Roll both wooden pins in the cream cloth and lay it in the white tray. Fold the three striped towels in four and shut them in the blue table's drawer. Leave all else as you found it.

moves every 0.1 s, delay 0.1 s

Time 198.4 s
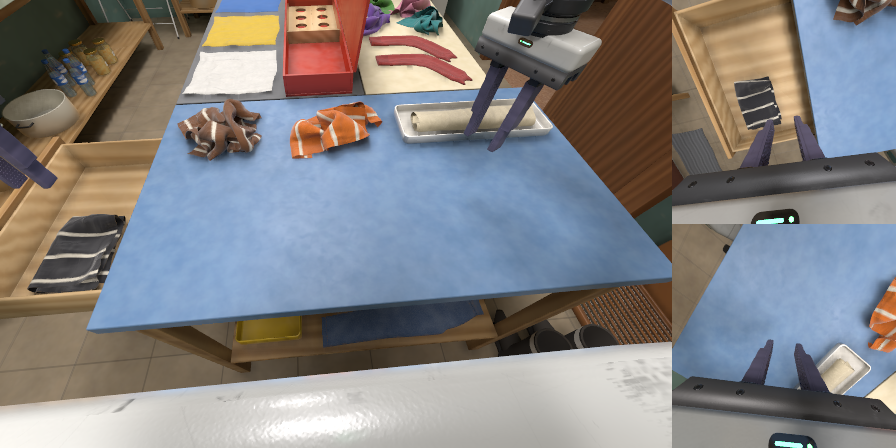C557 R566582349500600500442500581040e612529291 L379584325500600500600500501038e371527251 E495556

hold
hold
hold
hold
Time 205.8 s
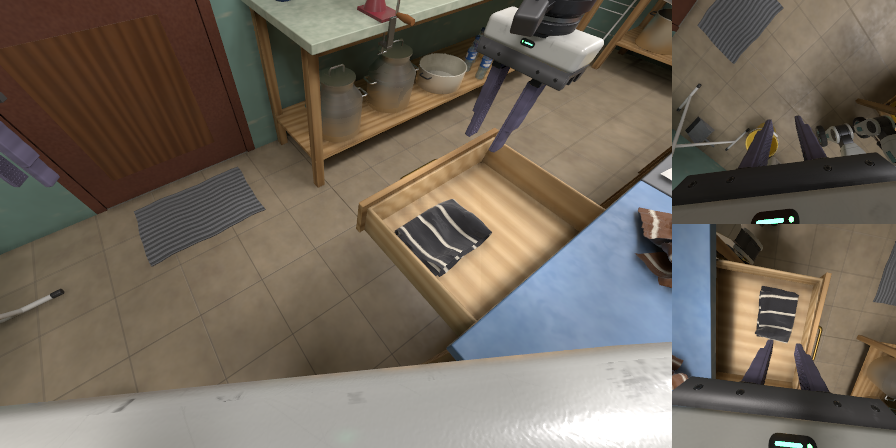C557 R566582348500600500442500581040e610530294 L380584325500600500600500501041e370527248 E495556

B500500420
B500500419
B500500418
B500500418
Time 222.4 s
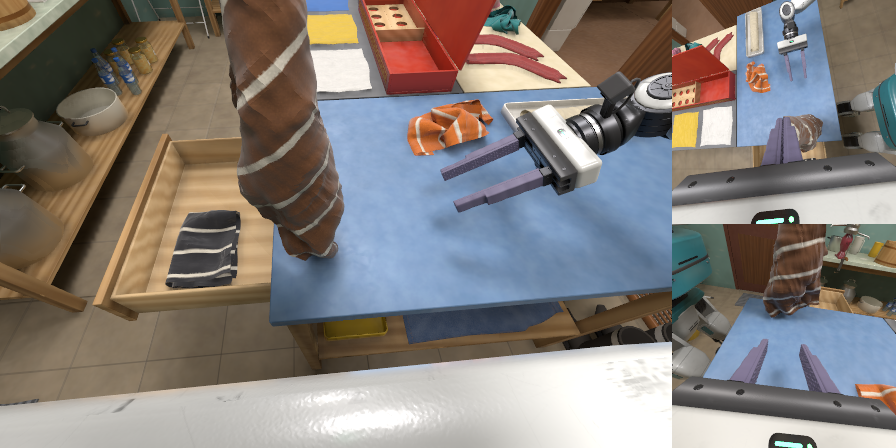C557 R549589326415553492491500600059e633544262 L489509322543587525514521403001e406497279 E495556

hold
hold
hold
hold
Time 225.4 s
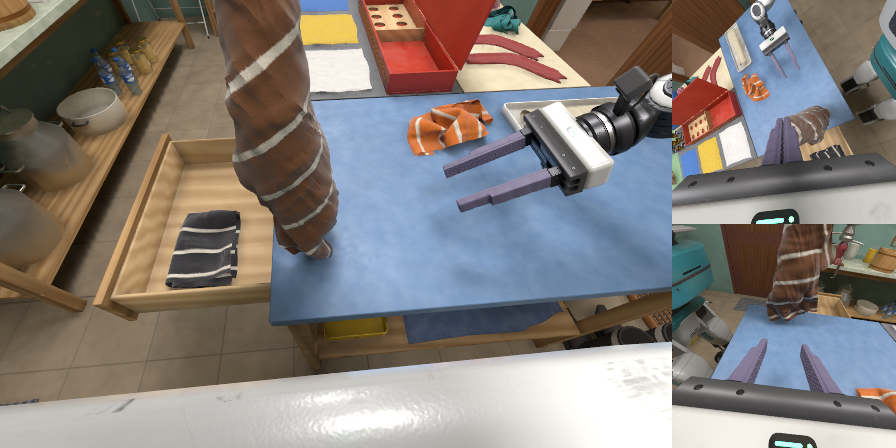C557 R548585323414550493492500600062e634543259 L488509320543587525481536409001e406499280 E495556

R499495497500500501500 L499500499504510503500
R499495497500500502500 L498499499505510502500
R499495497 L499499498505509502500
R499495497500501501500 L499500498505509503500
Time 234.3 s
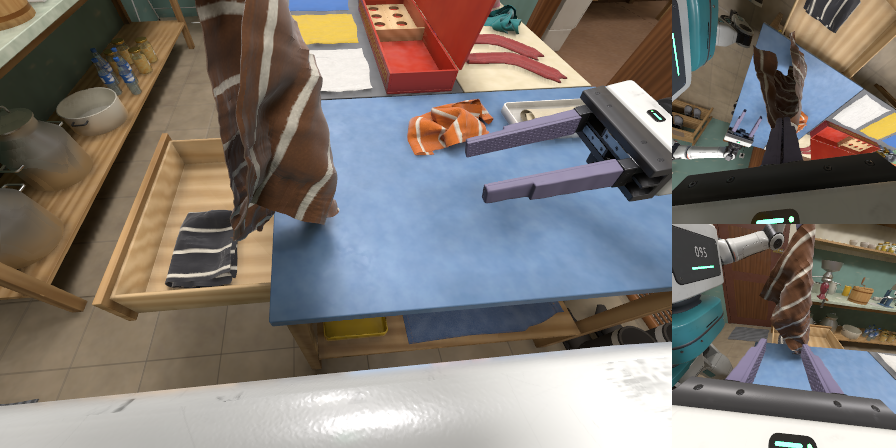C557 R543560309405531499499500600065e639533242 L481508311543587525434511574001e403505281 E495556

hold
hold
hold
hold
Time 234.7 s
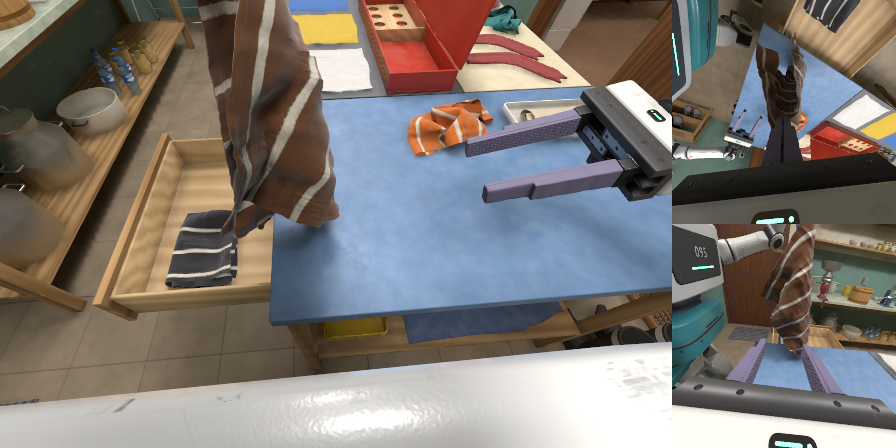C557 R543560309405531499499500600065e639533242 L481508311543587525434511574001e403505281 E495556

hold
hold
hold
hold
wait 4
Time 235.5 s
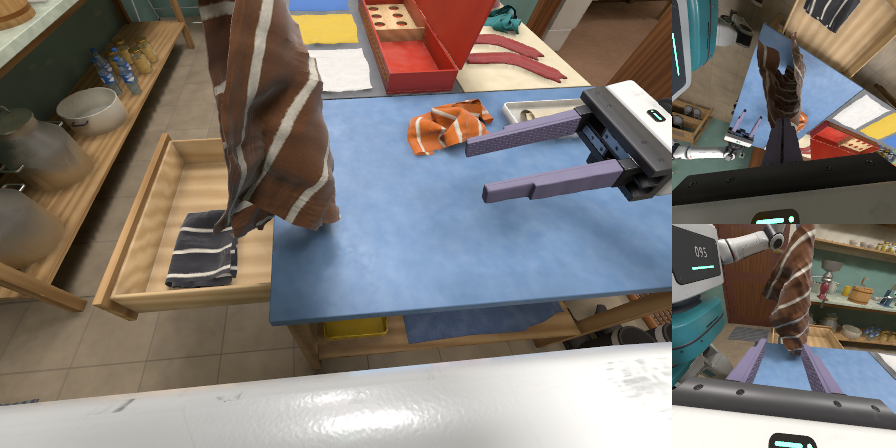C557 R543560309405531499499500600065e639533242 L481508311543587525434511574001e403505281 E495556

hold
hold
hold
hold
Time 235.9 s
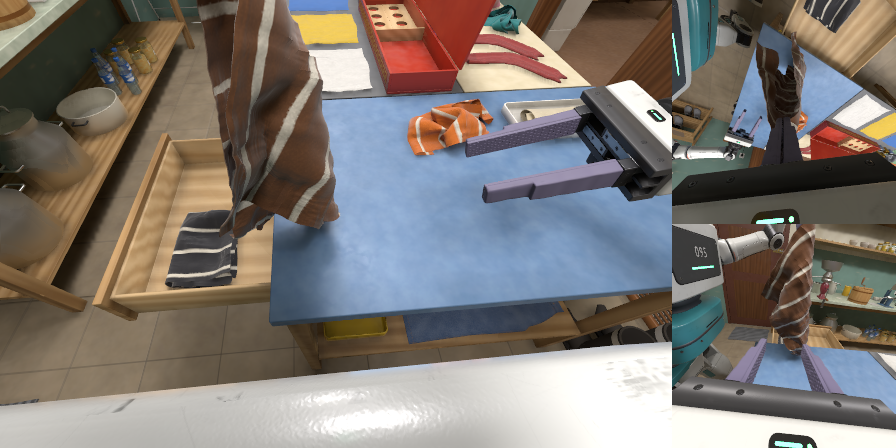C557 R543560309405531499499500600065e639533242 L481508311543587525434511574001e403505281 E495556

hold
hold
hold
hold
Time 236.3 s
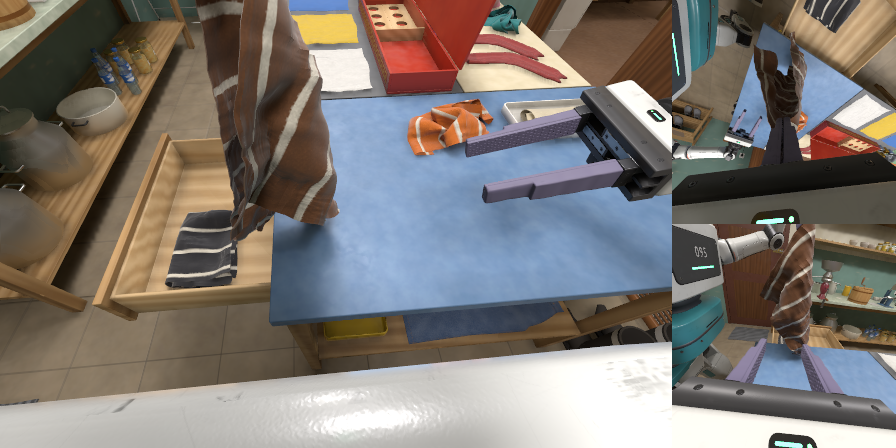C557 R543560309405531499499500600065e639533242 L481508311543587525434511574001e403505281 E495556

hold
hold
hold
hold
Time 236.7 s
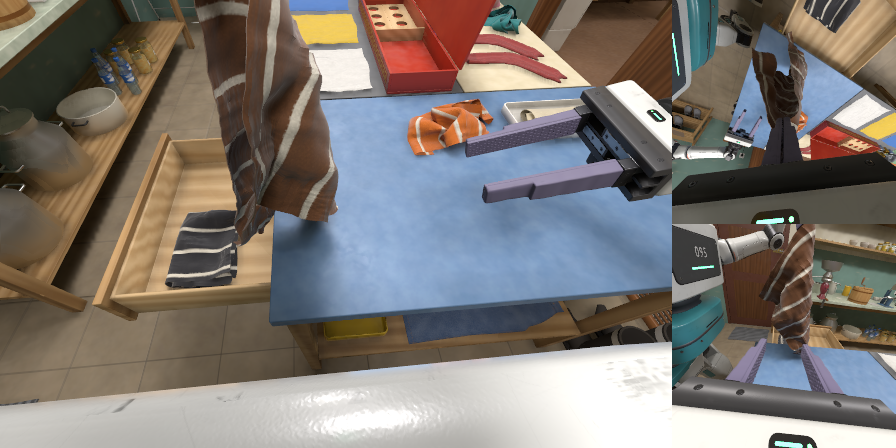C557 R543560309405531499499500600065e639533242 L481508311543587525434511574001e403505281 E495556

hold
hold
hold
hold
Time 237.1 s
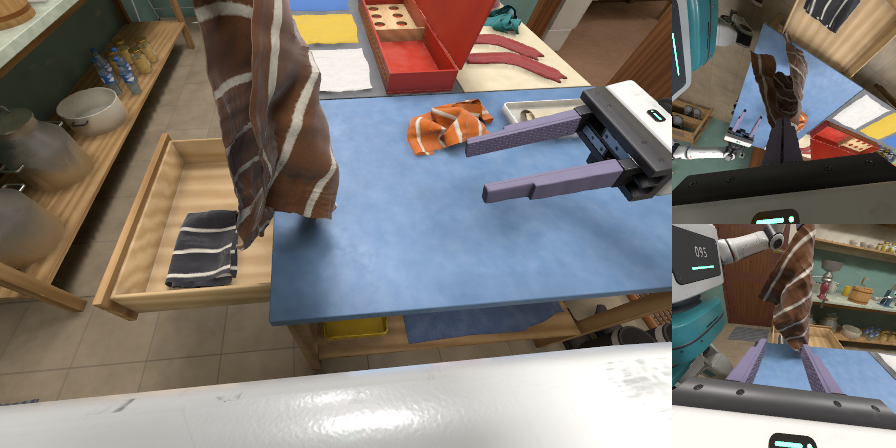C557 R543560309405531499499500600065e639533242 L481508311543587525434511574001e403505281 E495556

hold
hold
hold
hold
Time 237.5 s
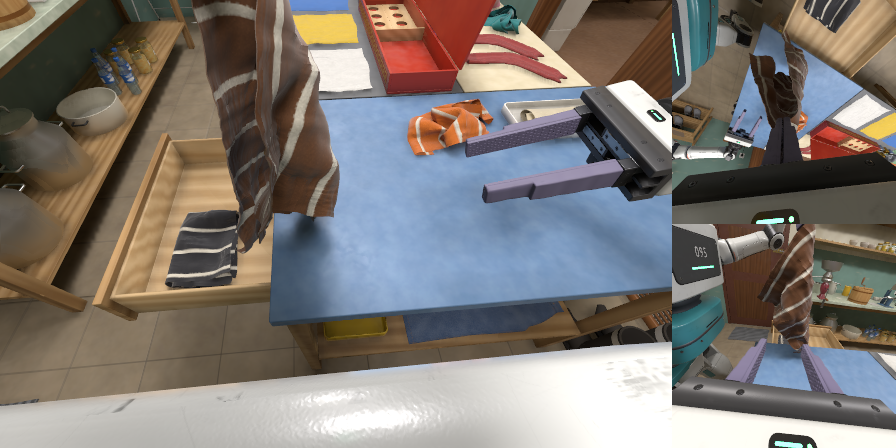C557 R543560309405531499499500600065e639533242 L481508311543587525434511574001e403505281 E495556

hold
hold
hold
hold
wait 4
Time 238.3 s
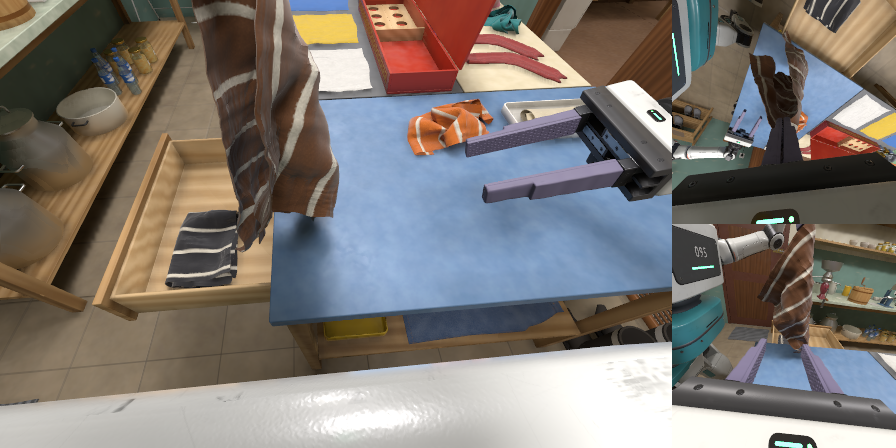C557 R543560309405531499499500600065e639533242 L481508311543587525434511574001e403505281 E495556

hold
hold
hold
hold
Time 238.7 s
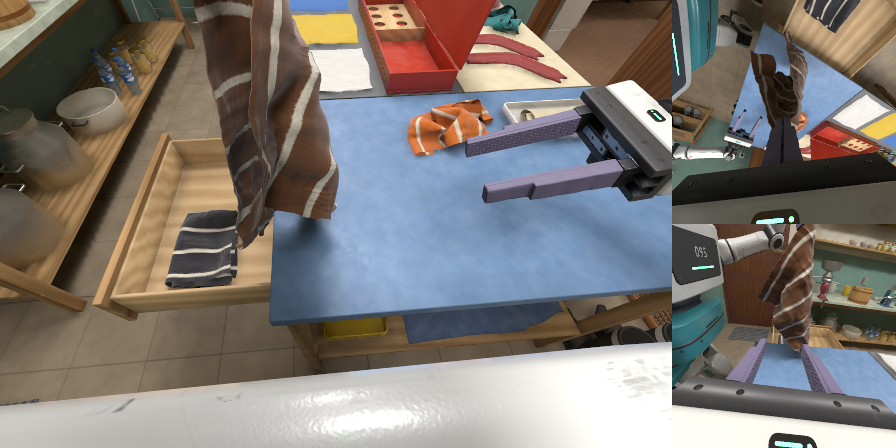C557 R543560309405531499499500600065e639533242 L481508311543587525434511574001e403505281 E495556

hold
hold
hold
hold
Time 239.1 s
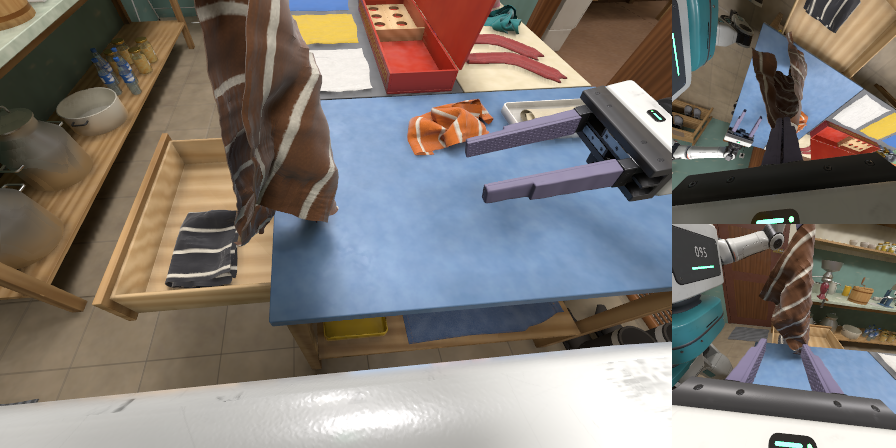C557 R543560309405531499499500600065e639533242 L481508311543587525434511574001e403505281 E495556

hold
hold
hold
hold
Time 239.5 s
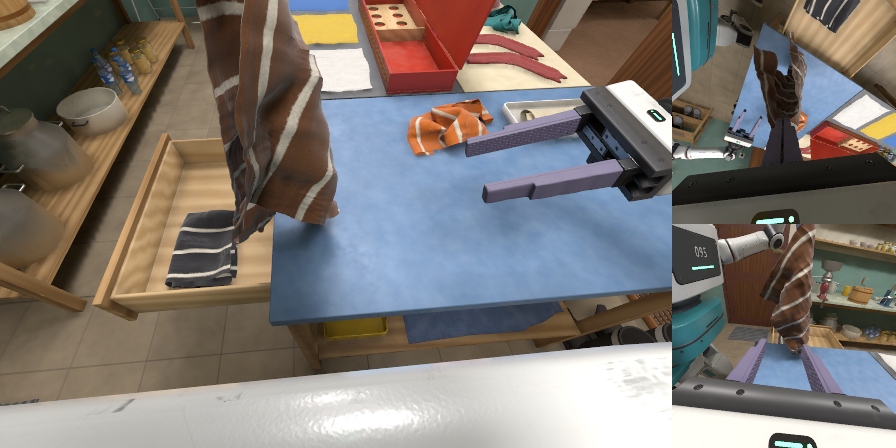C557 R543560309405531499499500600065e639533242 L481508311543587525434511574001e403505281 E495556

hold
hold
hold
hold
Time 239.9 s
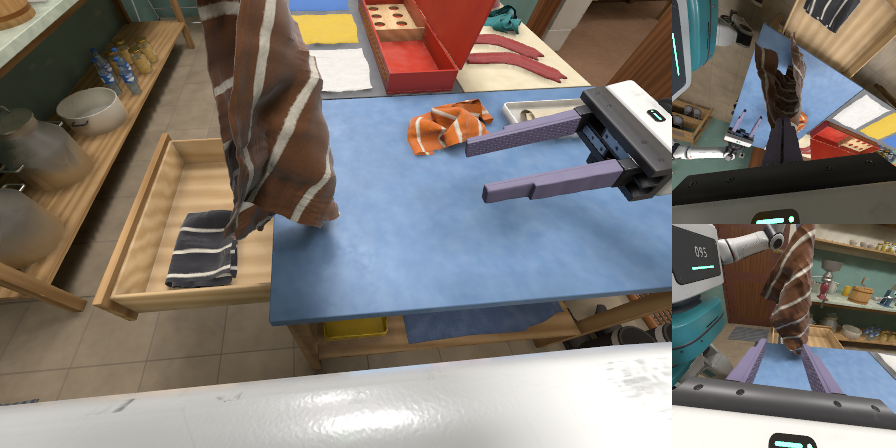C557 R543560309405531499499500600065e639533242 L481508311543587525434511574001e403505281 E495556

hold
hold
hold
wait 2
L500500500499498500500
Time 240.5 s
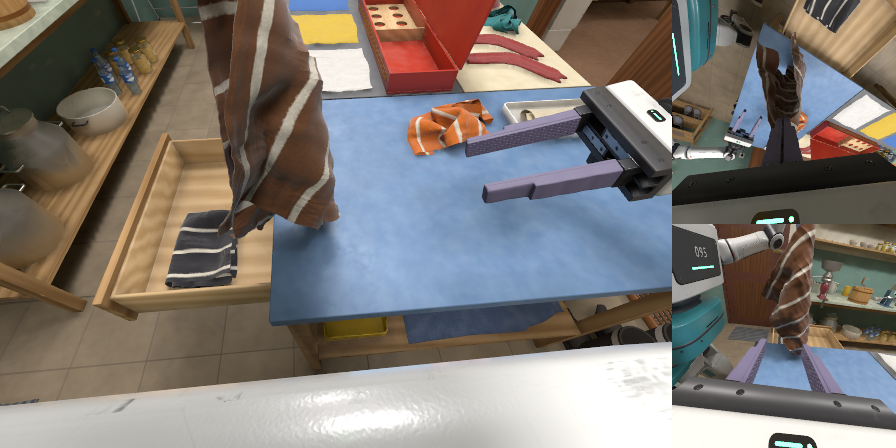C557 R543560309405531499499500600065e639533242 L481508311543587525434511574001e403505281 E495556

L500500500499497500500e499495497
L501500500498496501500e499492496
L501500499498495501500
L501501500498495501500e501491496
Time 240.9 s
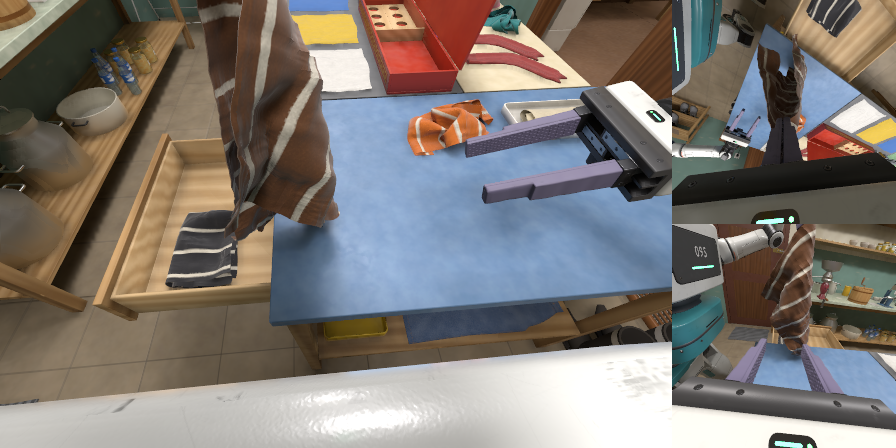C557 R543561309405531499499500600065e639534242 L481509311541588525430513571001e403503280 E495556

L500501501497494501500
L500500500497493501500
L501501500497493502500e505491498
L502500500497493502500
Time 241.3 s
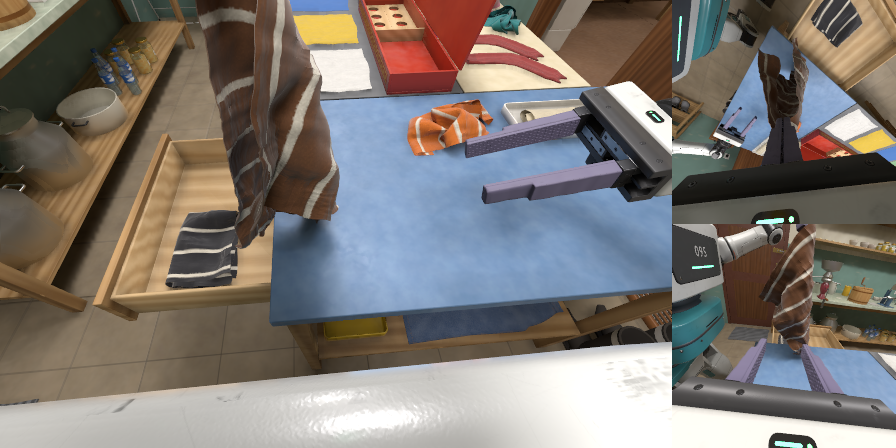C557 R543561309405531499499500600065e639533242 L482509311537589525424514563001e403500279 E495556

L502500500497492501500e504489495
L501501500496492502500e503487493
L500500500496492502500
L502500500496491501500e505488495
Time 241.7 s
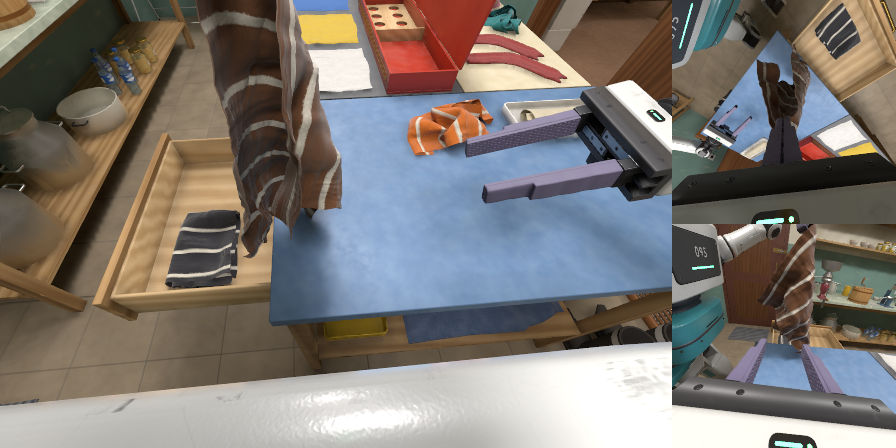C557 R543561309405531499499500600065e639533242 L482509311531592524415515551001e406494277 E495556

L502501500496491502500e504485492
L501501500496491502500
L501500500496490502500
L502501500496490502500
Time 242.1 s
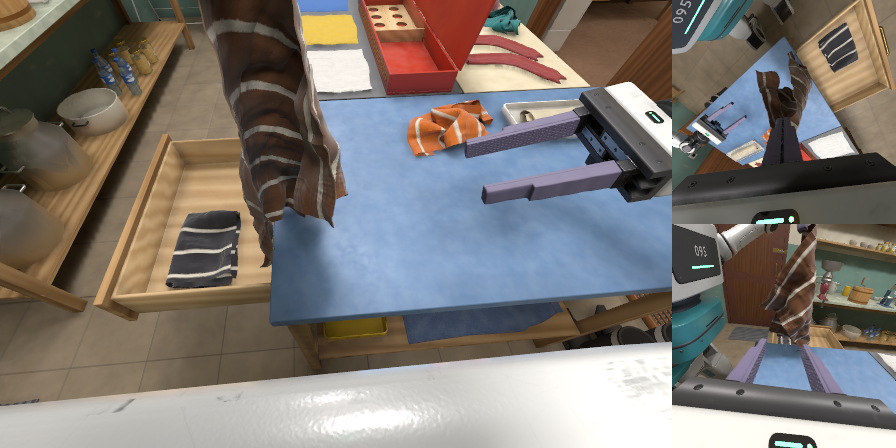C557 R543561309405531499499500600065e639534242 L483510311525594522408516537001e409489275 E495556

L502501500496491502500e508490495
L501501499496491502500e507486491
L501500499496490502500
L502500500496490501500
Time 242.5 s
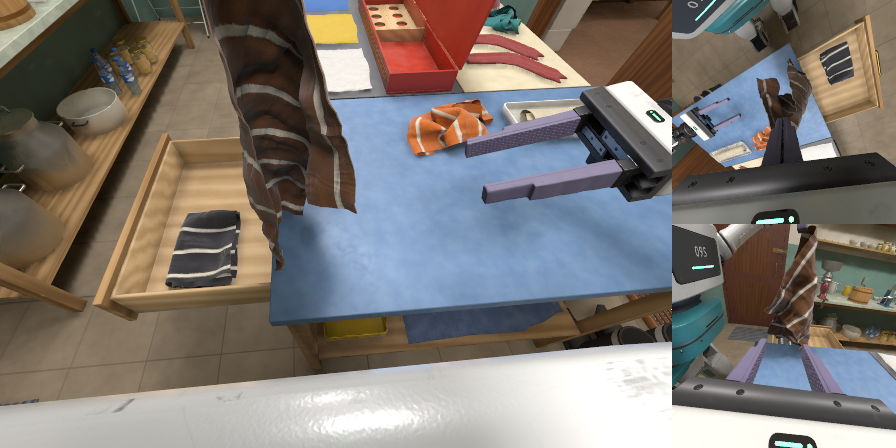C557 R543561309405531499499500600065e639534242 L484510311520596519404515524001e412486273 E495556

L502501500495491501500
L501501499495491502500e510494499
L501500500496491502500e510490495
L502500500497491502500e509489493
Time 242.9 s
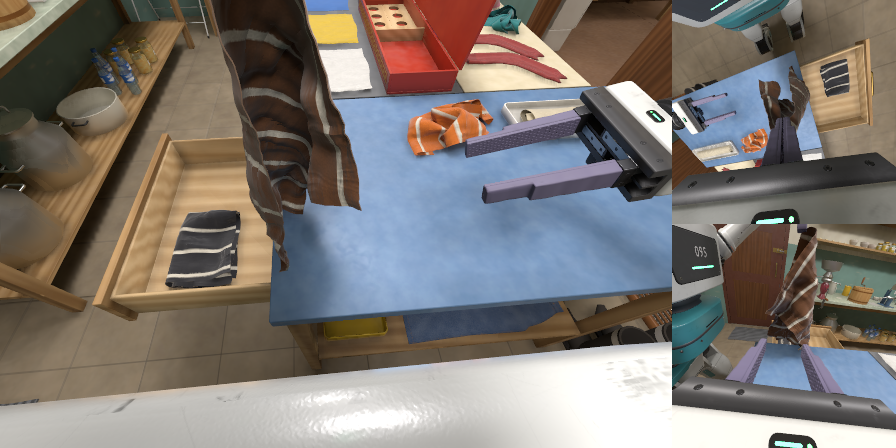C557 R543561309405531499499500600065e639533242 L484510311515598514401514509001e416483273 E495556

L502500499497492502500
L502500499496492502500
L501501500496492501500
L501501500497493501500
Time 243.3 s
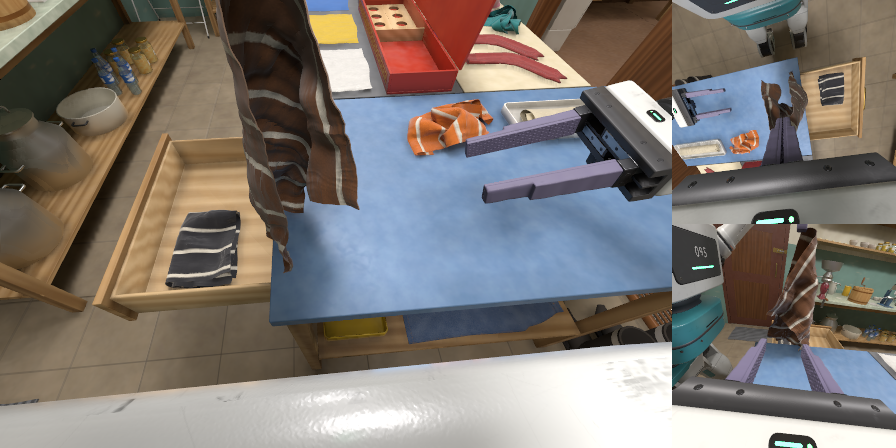C557 R543561309405531499499500600065e639534242 L485510311511599510401511495001e420480272 E495556

L501500499497493501500
L501500499497494501500
L501500500497495502500e507496499
L501500500498495501500
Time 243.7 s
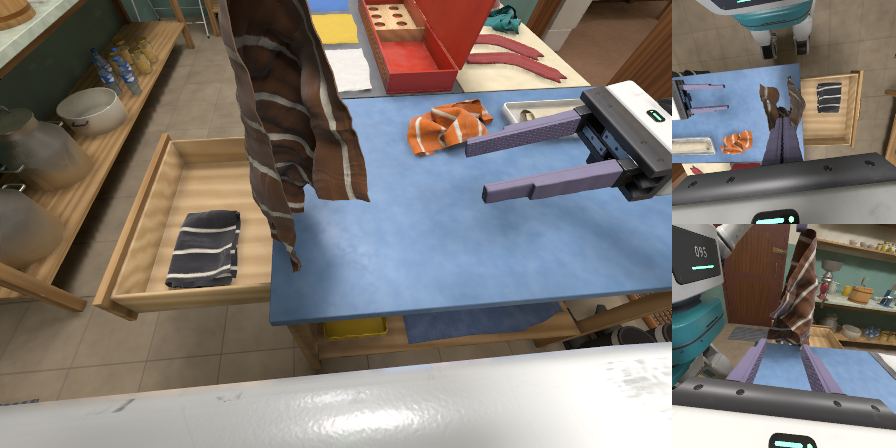C557 R543561309405531499499500600065e639534242 L485511310508599506402509485001e423479272 E495556

L501500499498495501500
L501500500498496501500
L501500500499497501500
hold
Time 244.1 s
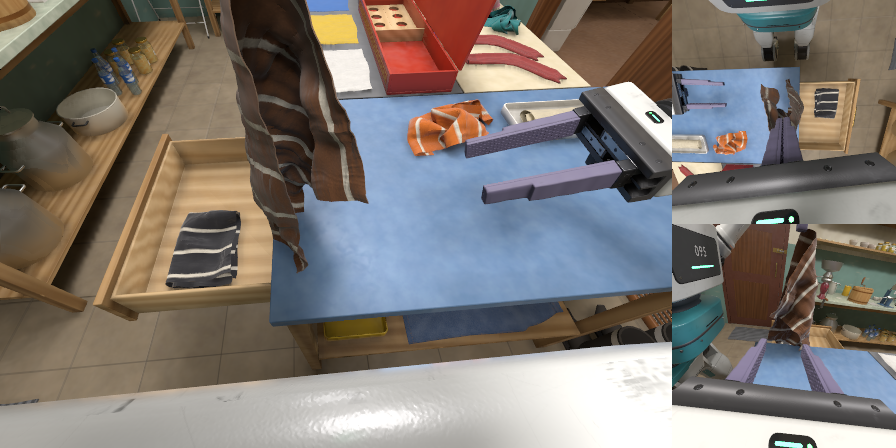C557 R543561309405531499499500600065e639534242 L486511310506600504403507478001e426478272 E495556

L500500500
hold
hold
hold
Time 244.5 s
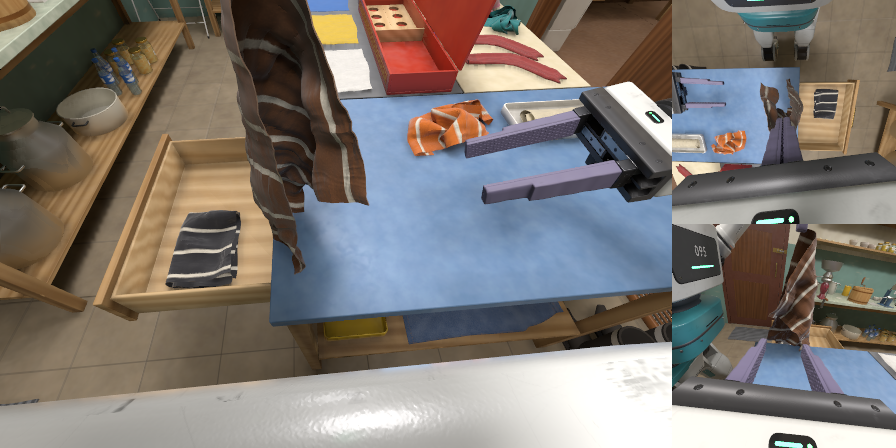C557 R543561309405531499499500600065e639534242 L486511310506600504403507478001e426478272 E495556

hold
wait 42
R496499498500501500500
R492498496500502501500
R489498494500502502500
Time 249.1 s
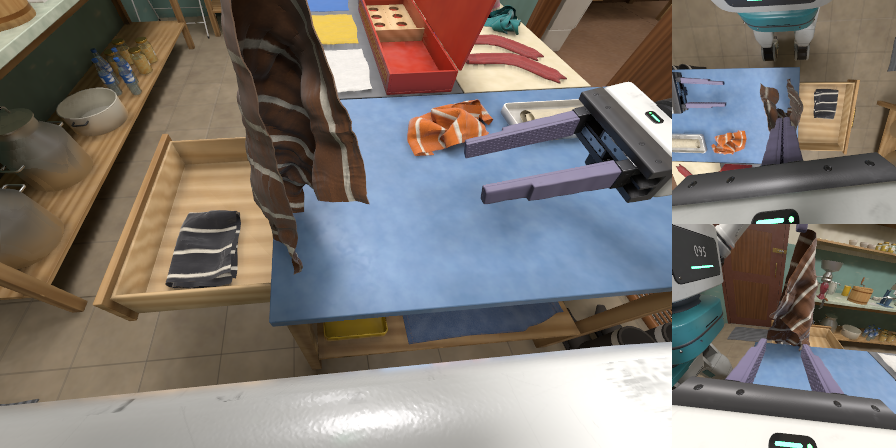C557 R542561308405530500500500600065e639533241 L486511310506600504403507478001e426478272 E495556

R488498493500502502500
R487497493500503502500
R485496492500503503500
R483496491501503503500
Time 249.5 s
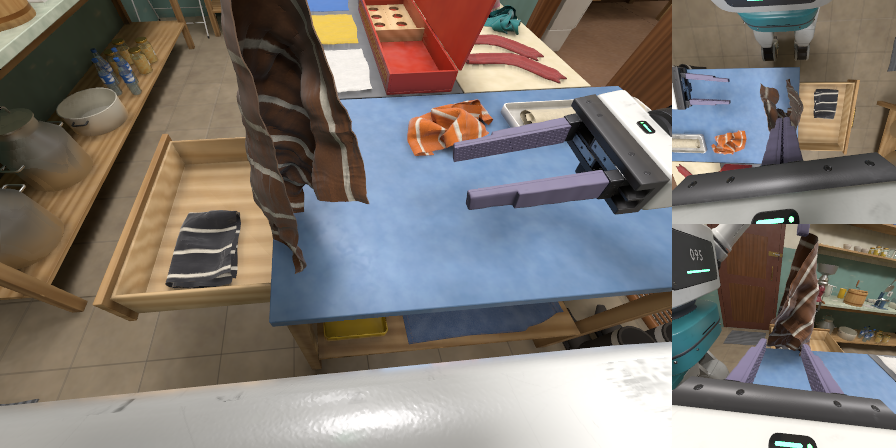C557 R536559305404527504504500600065e639532239 L486511310506600504403507478001e426478272 E495556

R483496491501503503500e501501495
R483497492500503502500e501503496
R483497492500503502500e501503498
R483497492500502502500
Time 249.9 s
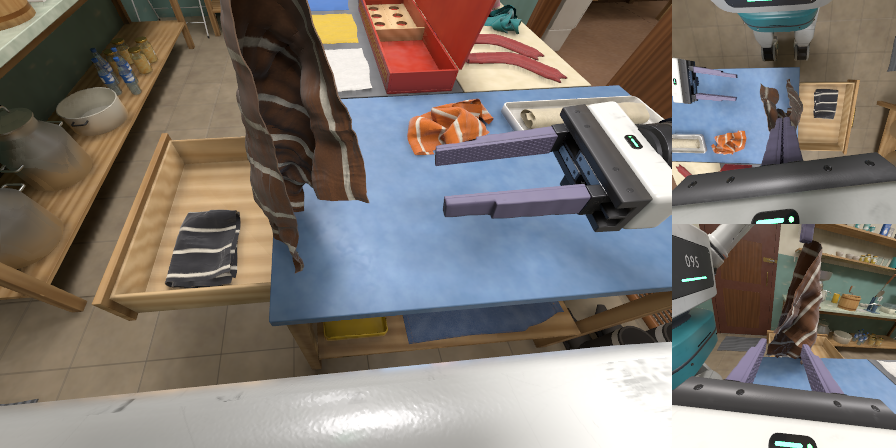C557 R528557301403524509509500600065e640532237 L486510310506600504403507478001e426478272 E495556

R484497494500502502500
R485498495
R486499496500501501500
R487500498
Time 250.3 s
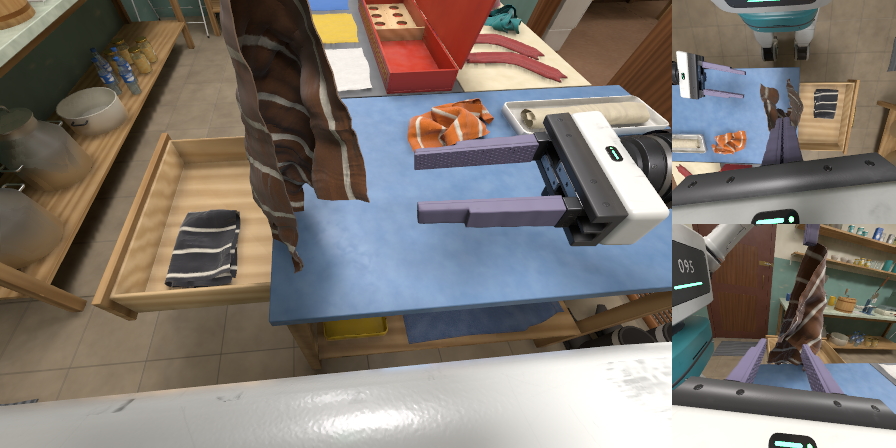C557 R521556299403521511511500599065e639533239 L486510310506600504403507478001e426478272 E495556

R488501499
R488501501
R488501501
R488502501
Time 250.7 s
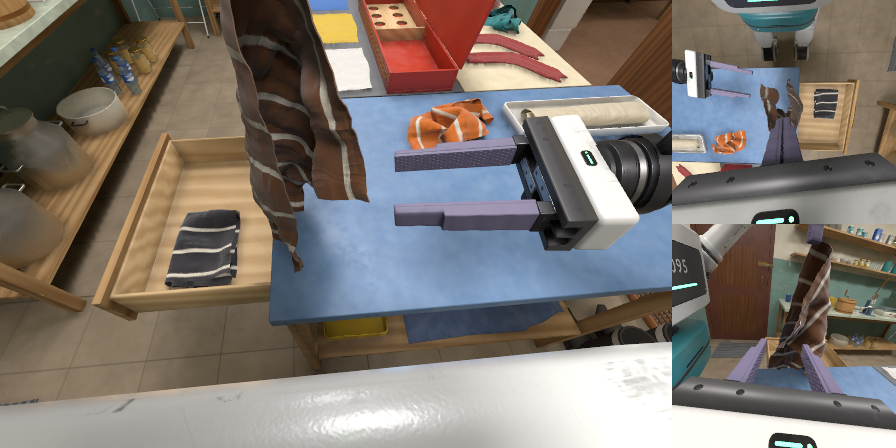C557 R516556299403521512512500599065e639535244 L486510310506600504403507478001e426478272 E495556

R488502501
R488502501e498503514
R489502502e498501513
R490502502
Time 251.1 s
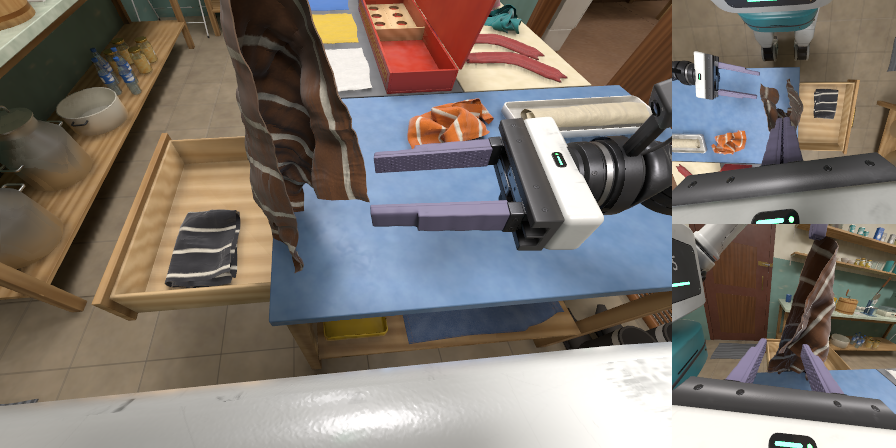C557 R511558299403521512512500599065e638537249 L486510310506600504403507478001e426478272 E495556

R491502502
R492502501
R493502502
R494501502
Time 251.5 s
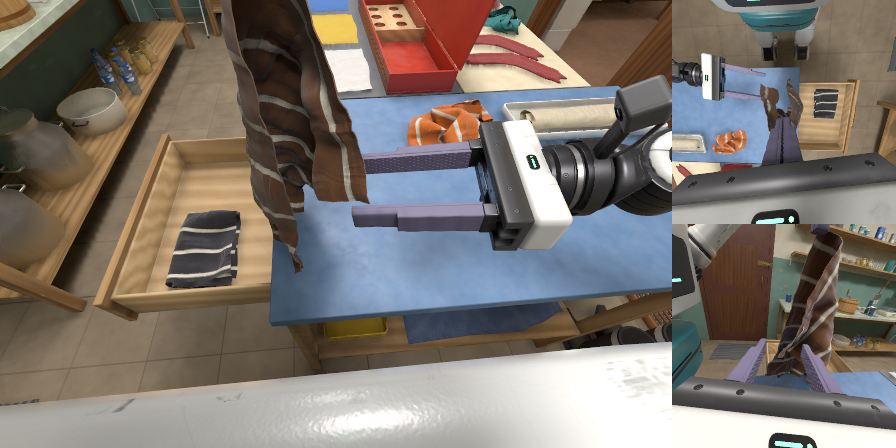C557 R506559300403521512512500599065e636539255 L486511310506600504403507478001e426478272 E495556

R495501501
hold
hold
hold
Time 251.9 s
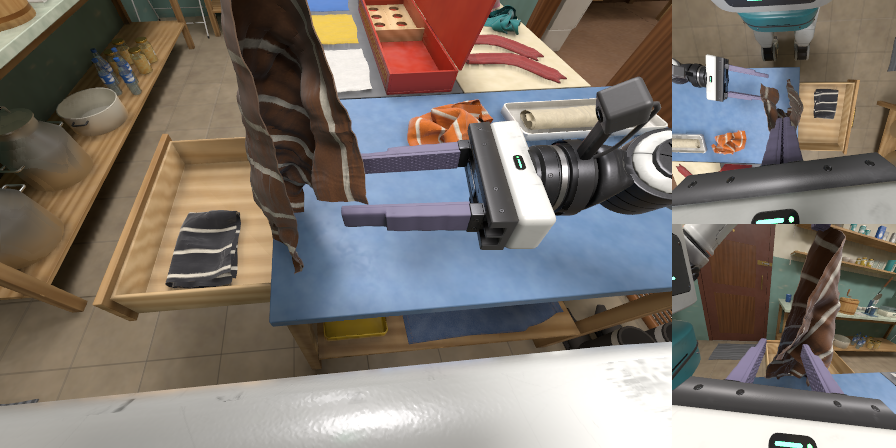C557 R504559300403521512512500599065e636539256 L486511310506600504403507478001e426478272 E495556

R500500500500500500488
hold
hold
hold
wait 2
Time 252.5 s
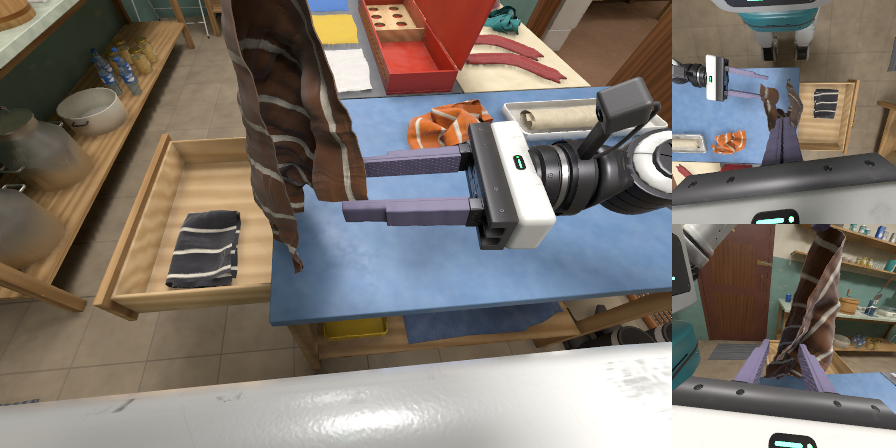C557 R504559300403521512512500599053e636539256 L486511310506600504403507478001e426478272 E495556

R500500500500500500487
hold
hold
hold
R500500500500500500487
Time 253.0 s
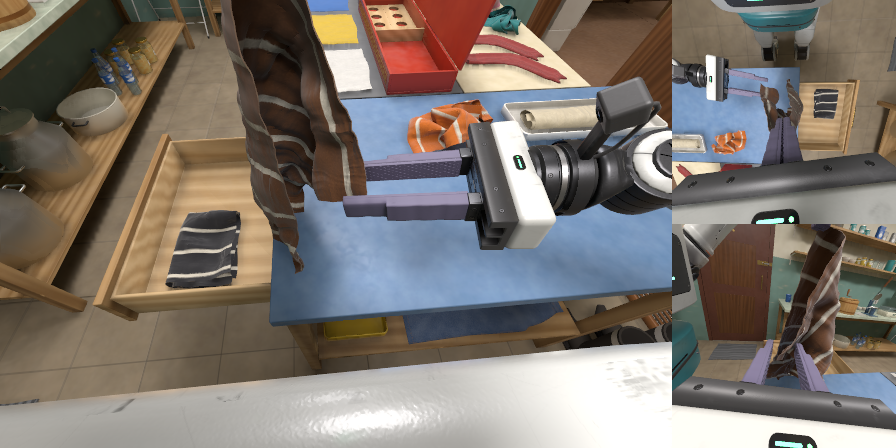C557 R504559300403521512512500599040e636539256 L486511310506600504403507478001e426478272 E495556

hold
hold
hold
hold
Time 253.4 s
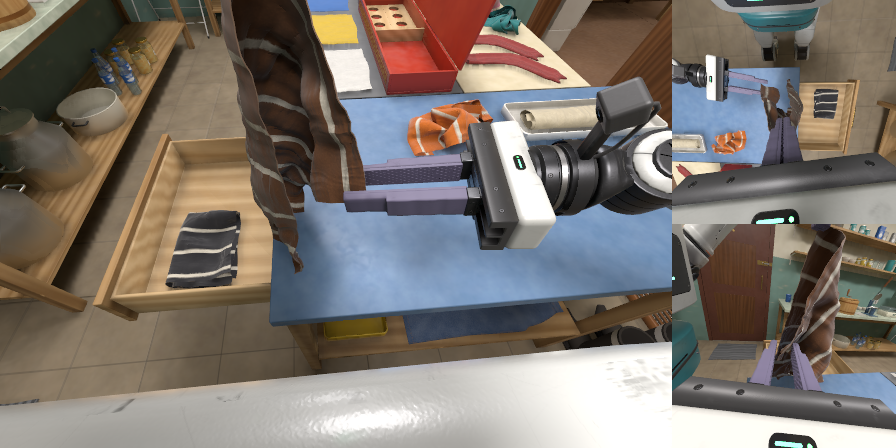C557 R504559300403521512512500599027e636539256 L486511310506600504403507478001e426478272 E495556

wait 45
R500500500500500500490
R500500500500500500490
R500500500500500500490
hold
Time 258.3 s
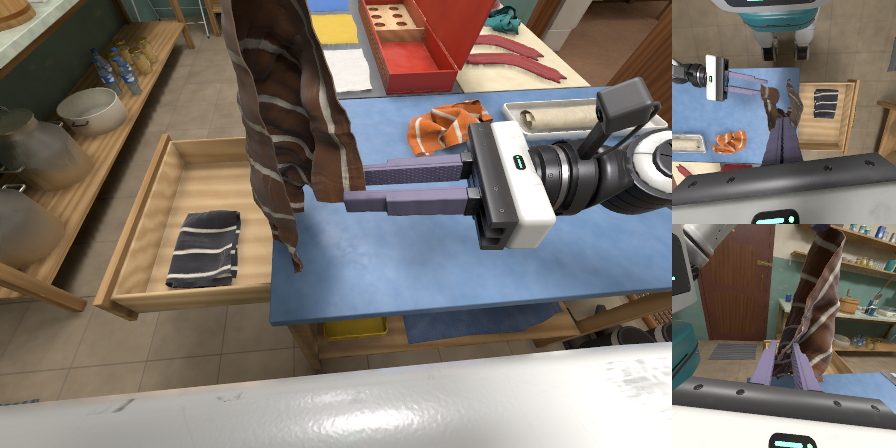C557 R504559300403521512512500599027e636539256 L486511310506600504403507478001e426478272 E495556

R500500500500500500496
hold
hold
hold
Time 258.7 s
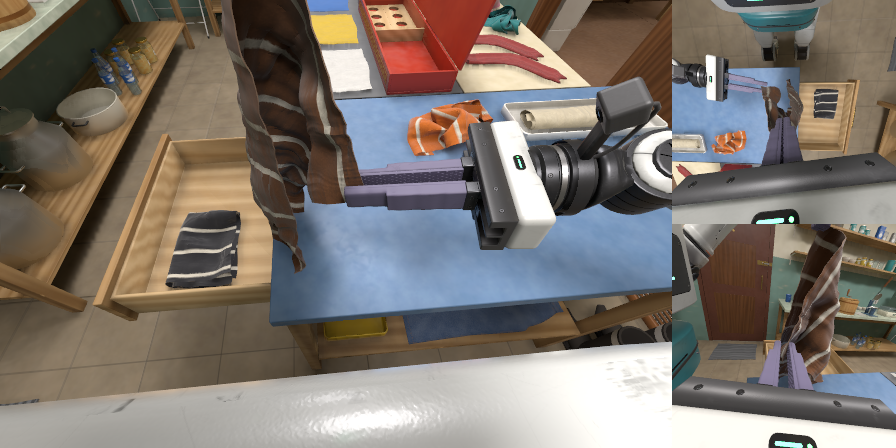C557 R504559300403521512512500599013e636539256 L486511310506600504403507478001e426478272 E495556

R500500500500500500494
R500500500500500500494
R500500500500500500495
hold
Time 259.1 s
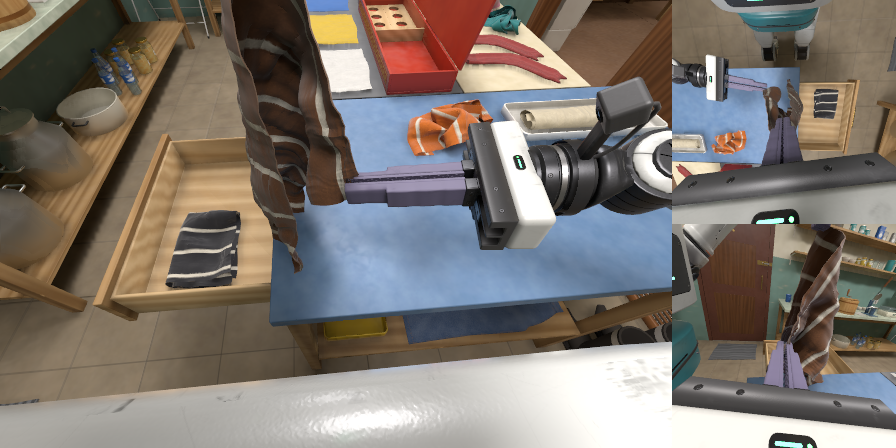C557 R504559300403521512512500599004e636539256 L486511310506600504403507478001e426478272 E495556

hold
hold
hold
hold
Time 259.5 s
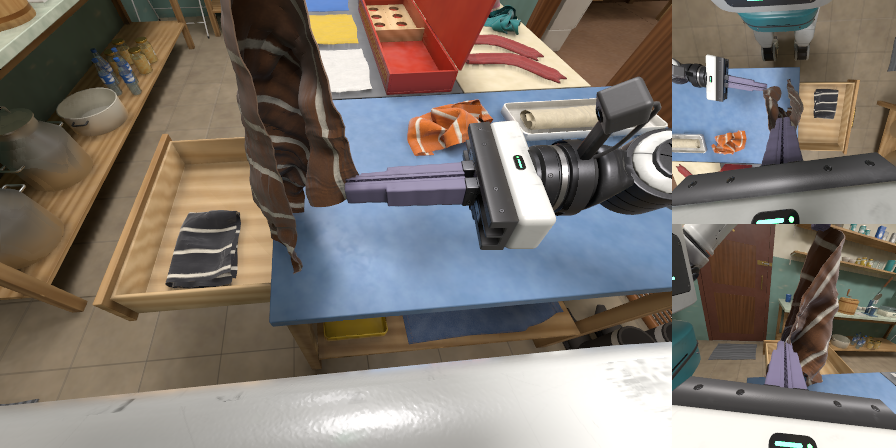C557 R504559300403521512512500599002e636539256 L486511310506600504403507478001e426478272 E495556

hold
hold
hold
hold
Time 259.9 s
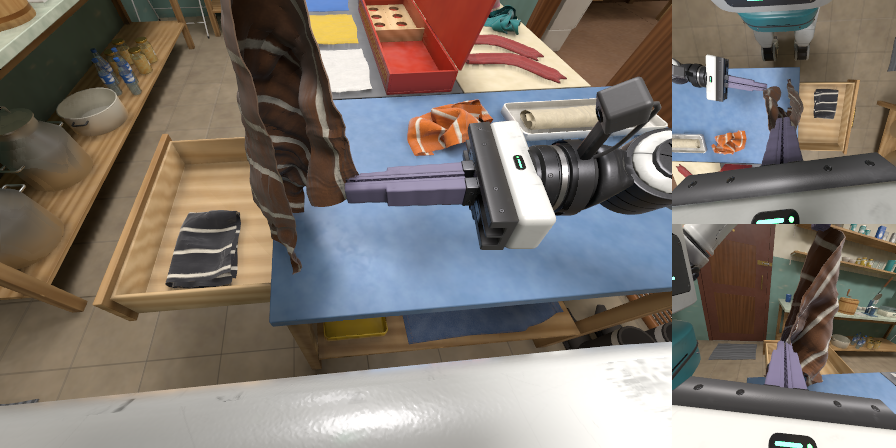C557 R504559300403521512512500599002e636539256 L486511310506600504403507478001e426478272 E495556

hold
R502498500500500499500 L499500499500501499500
R504496499500499498500 L498500498500503499500
R505494499500499497500 L497501497501504499500
R505494499500499497500 L497501497502505499500
